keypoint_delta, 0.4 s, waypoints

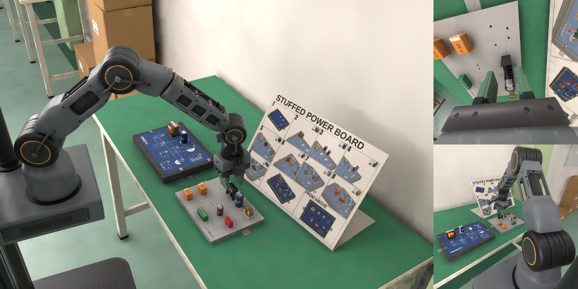R 56 826 977, 1 100 1, 87 -1 50, 36. Base. Camera 1703, 1 58 82, 100 -1 0

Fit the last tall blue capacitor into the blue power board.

R523500461501501499501501499 B500500499
